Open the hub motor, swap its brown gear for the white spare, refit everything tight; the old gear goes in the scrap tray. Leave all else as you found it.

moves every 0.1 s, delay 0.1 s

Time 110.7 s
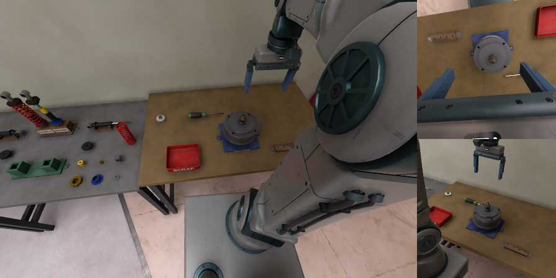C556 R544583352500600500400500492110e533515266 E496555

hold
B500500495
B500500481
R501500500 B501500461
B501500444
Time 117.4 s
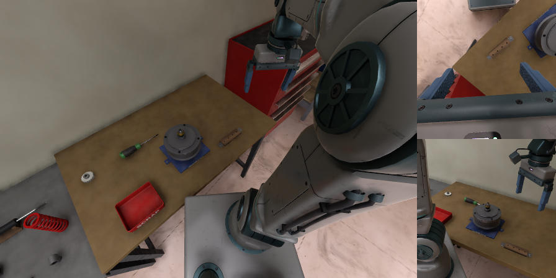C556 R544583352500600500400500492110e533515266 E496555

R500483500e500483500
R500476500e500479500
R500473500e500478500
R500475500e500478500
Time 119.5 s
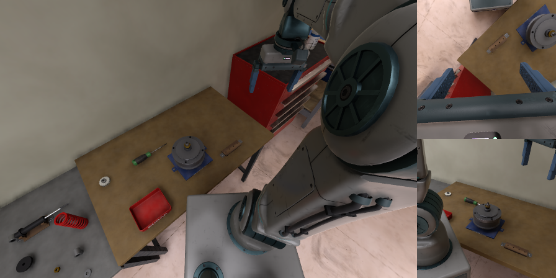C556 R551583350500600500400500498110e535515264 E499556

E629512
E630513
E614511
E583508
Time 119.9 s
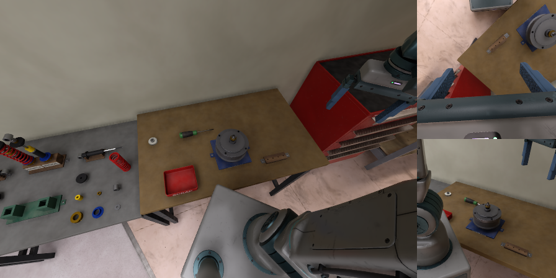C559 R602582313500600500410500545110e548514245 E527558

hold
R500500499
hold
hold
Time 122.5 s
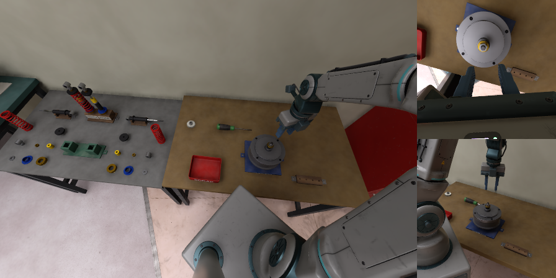C560 R572635330500600500596500527038e569522262 E544560

R496523504500517500500e481506521
R496525504500518500500e468506524
R497527503500518499500e465509526
R500523501501513499500e475508520
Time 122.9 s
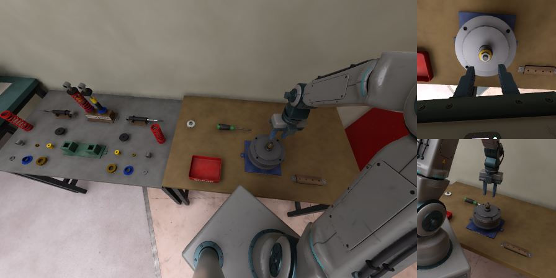C560 R570645333499600499600501501038e563525272 E544560

R501516500e488506512
R502507499
hold
hold
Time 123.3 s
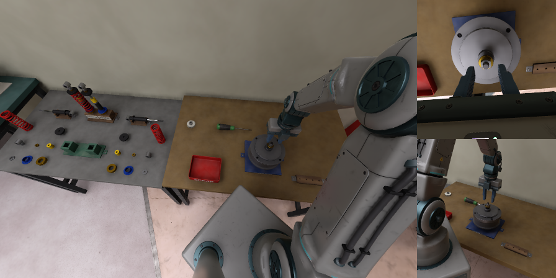C560 R570652333500600500599500490038e556527278 E544560

hold
R499505500
R498511501e496505509
R498515500e493507513
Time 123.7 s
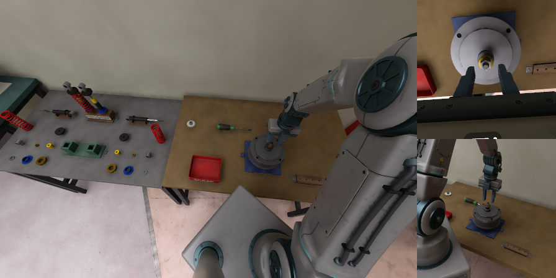C560 R569653333500600500599500490038e556527278 E544560

R500515500e492508513
R501512500e494507510
R500508500e495505507
R500504500
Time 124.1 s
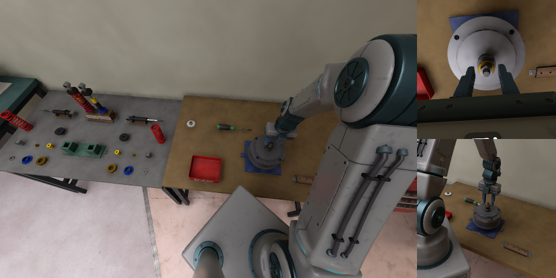C560 R569659333500600500599500490038e553530283 E544560

hold
hold
hold
R500499500500499500462
hold
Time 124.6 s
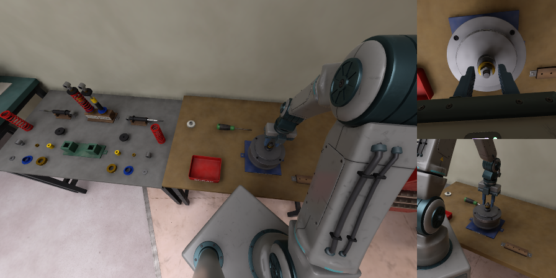C560 R569660333500600500599500490038e552531284 E544560

hold
hold
R500500500500496500500
R500500500500476500500e500500500
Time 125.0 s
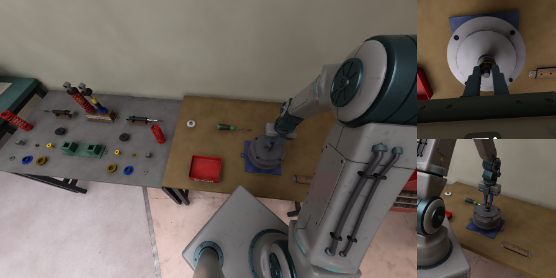C560 R569659333500600500600500491018e553531283 E544560

R500500500500454500500
R500500499499442500500
R500500499500439500500
R500500499500439500500
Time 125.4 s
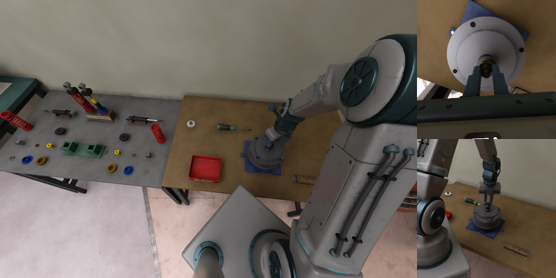C560 R569659333500600500585500553018e555531283 E544560

R500500499500439500500
R500500499500439500500
R500500500500439500500
R500500500500439500500
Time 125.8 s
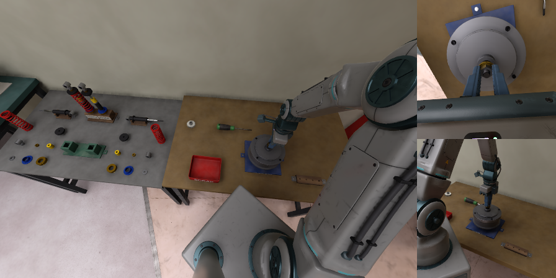C560 R569659333500600500514500599018e563530281 E544560

R499500500500440500500
R499500500500440500500e523503496
R499500500500439500500
R499500500500439501500
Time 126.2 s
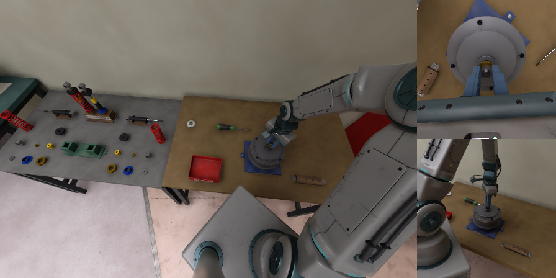C560 R569659333501600500433500574018e571531280 E544560

R499500500500439501500
R499500500500439500500
R499500500500439500500
R499500500500439501500
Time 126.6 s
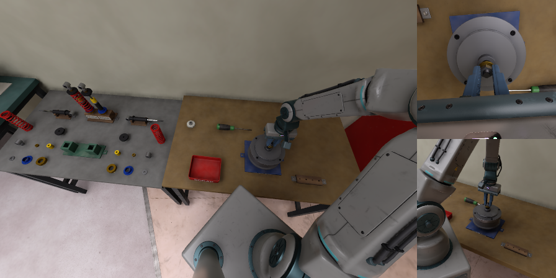C560 R569659333501600500400501496018e580533278 E544560

R499500500500439501500
R498500500500439501500
R498500500500440501500
R498500500500440501500e527513496
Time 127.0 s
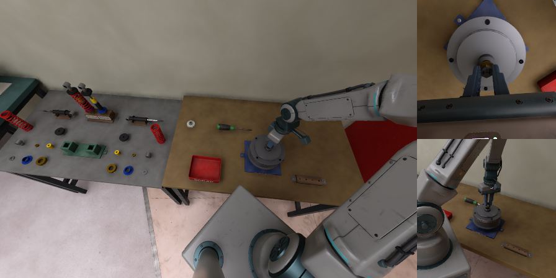C560 R570659333501600500439500421018e589536277 E544560

R498500500500439501500
R498500500500439501500
R497500500501439501500
R497500500501439501500
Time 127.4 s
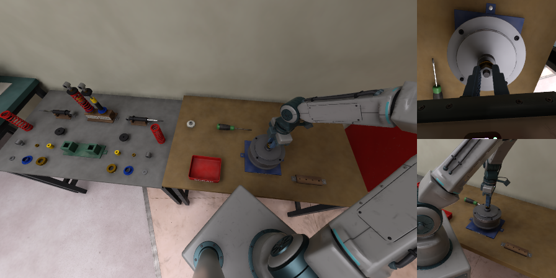C560 R570659333501600500521499402018e599541276 E544560

R497500500500439501500e527520496
R497500499500439501500
R497499499500443501500
R497499499500463501500
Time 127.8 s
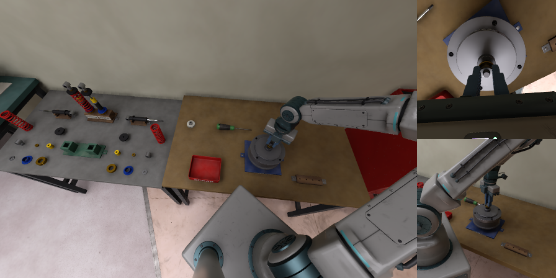C560 R570659333501600500588499453018e609549274 E544560

hold
hold
R497500499500500501500
R497500499500500501514
hold
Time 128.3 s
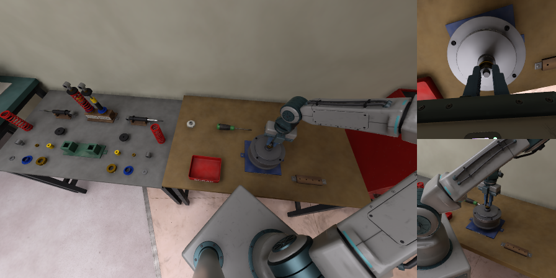C560 R570659333501600500597499474018e612552274 E544560

hold
R500500500
R501500500500505501500
R501500500500525500500
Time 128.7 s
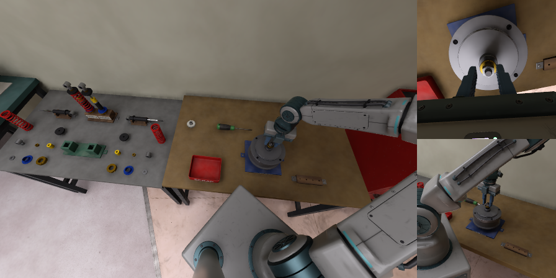C560 R569659333501600500597499474032e612552274 E544560

R502500500499546500500
R501499500499558500500e482483502
R501500500499561500500
R501500499499561500500
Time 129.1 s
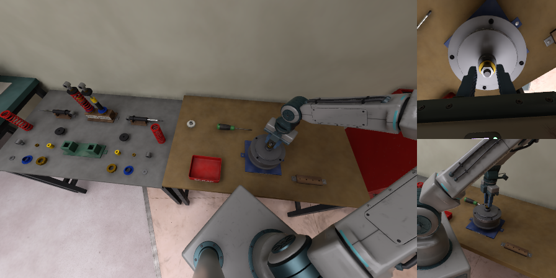C560 R570659333500600500569500428032e607547274 E544560

R500500500500561500500
R500500500500561499500
R500500500499561499500
R500500500499561500500e478489503
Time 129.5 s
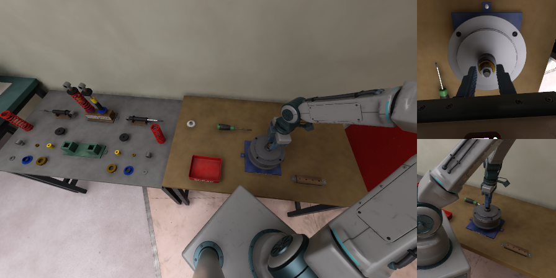C560 R570659333500600500488500401032e597540276 E544560

R500500500500561500500
R500500499500560500500
R500499500499560500500
R500500500499561500500
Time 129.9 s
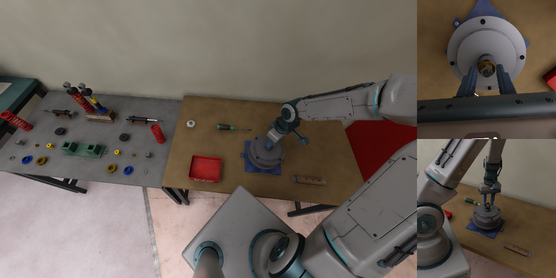C560 R570659333500600500416500445032e587535277 E544560

R501500500500561500500
R500500499500560500500e481494503
R500499500500560500500
R500500500499561500500
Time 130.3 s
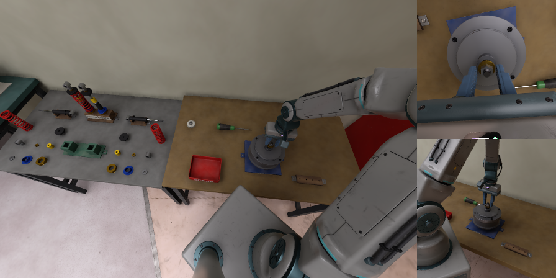C560 R570659333500600500404500528032e578532279 E544560

R500500500499561500500
R500500500500561499500
R500500500500561499500
R500500500500560500500e483498503
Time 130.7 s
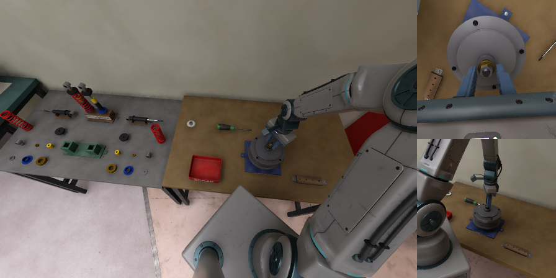C560 R570659333500600500461500592032e569531280 E544560

R500500500500560500500
R501500499500561500500
R500499499500557499500
R500499500500536499500
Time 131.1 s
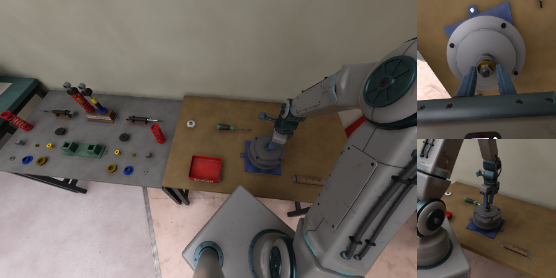C560 R569659333500600500545500589032e561530282 E544560

R500500500500514500500
hold
hold
R500500500500499500468
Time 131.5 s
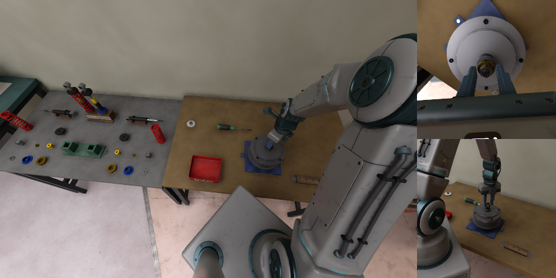C560 R569659333500600500571500570032e558530282 E544560

hold
hold
hold
R500500500500496500500
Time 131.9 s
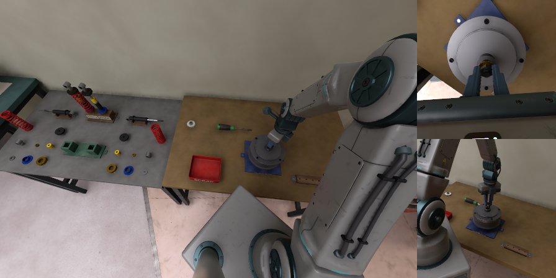C560 R569659333500600500571500571018e558530282 E544560

R500500500500477500500
R500500500500455500500e517500496
R500500500500442500500
R500500500500440500500
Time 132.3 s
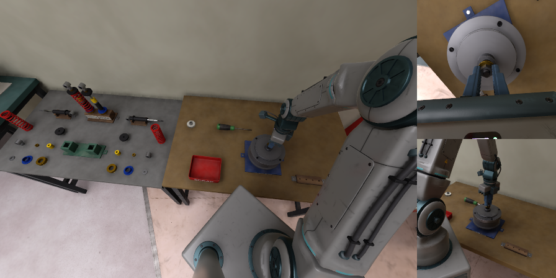C560 R569659333500600500535500594018e561530282 E544560

R500500500500440501500
R500500500500440501500
R500500500500440501500
R500500500500440500500
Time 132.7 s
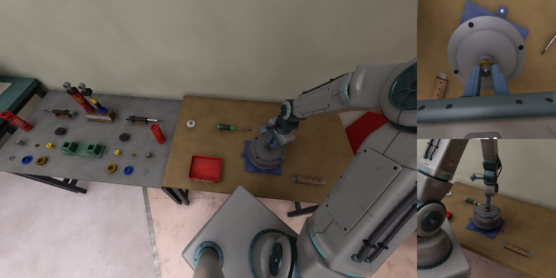C560 R569659333500600500452500588018e569531280 E544560

R500500500500440500500
R500499500500440501500
R500499500500440501500
R500499500500440501500e525507496
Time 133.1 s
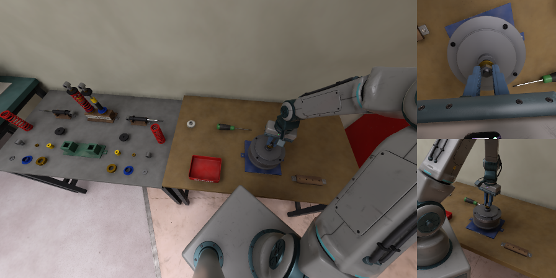C560 R570659333500600500402500520018e577532279 E544560

R500499500501440500500
R500499500501440501500
R500499500501440501500
R500499500501440500500
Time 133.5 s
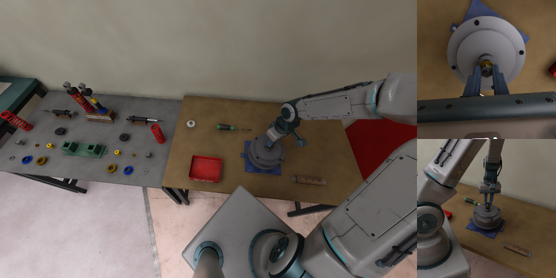C560 R570659333500600500421500439018e587535277 E544560

R500499500500440500500
R500499500500440500500e528514496
R500499500501440501500
R500499500501440501500
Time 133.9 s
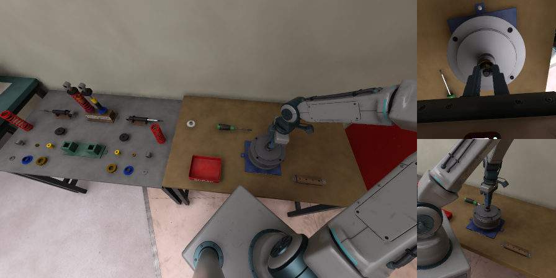C560 R570659333501600500495500400018e597540276 E544560

R500499500501440500500
R500499500501440500500
R500499500501440501500
R500499500501440501500
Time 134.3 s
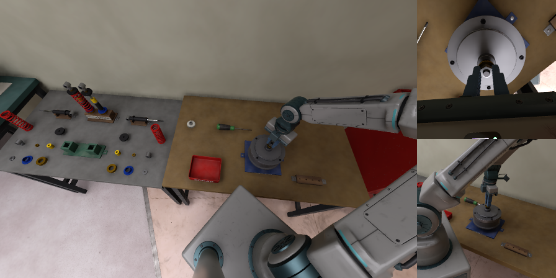C560 R570659333501600500572499431018e607547274 E544560

R500499500501440501500e523522496
R500499500501440501500
R500499500501440501500
R500499500501443501500
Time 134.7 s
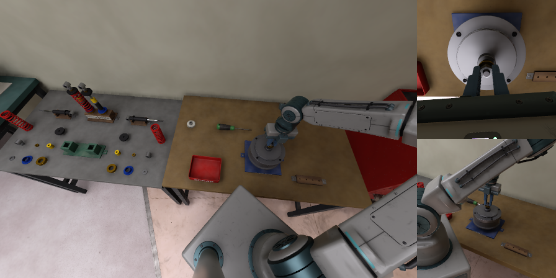C560 R570659333501600500600500510018e615555273 E544560

R500499500501463501500
hold
R500499500500498500500
hold
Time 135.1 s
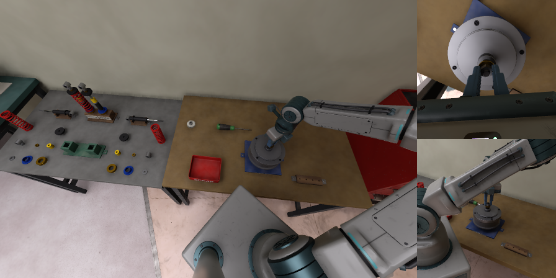C560 R570659333500600500586500551018e620560273 E544560

R500499500500500500514
hold
hold
R500500500
R500500500500504500500
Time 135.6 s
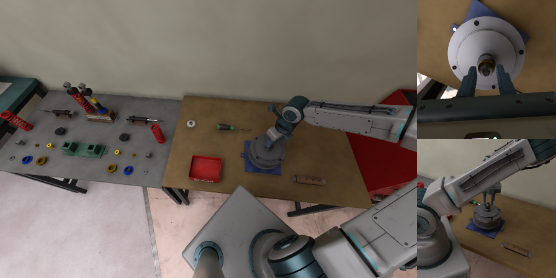C560 R570658333500600500586500551032e619560273 E544560

R500501500500524500500e496495500
R499501499499547500500
R499500499499559500500
R499499500500561500500
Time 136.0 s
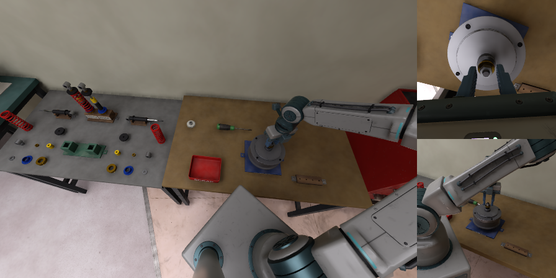C560 R570659333500600500598500520032e617557273 E544560

R500499500500561500500e481480502
R500500500499561500500
R501500500499561500500
R500500500499561499500
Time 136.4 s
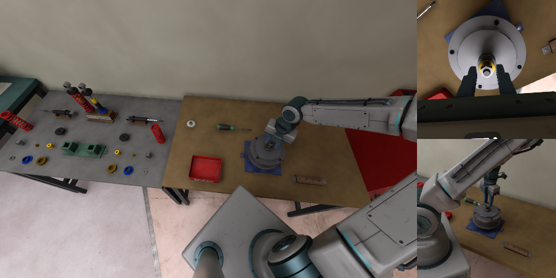C560 R570659333500600500578500438032e609549274 E544560

R500499500499561499500e477484503
R500499500500560500500
R500500500500560500500
R500500499500561500500
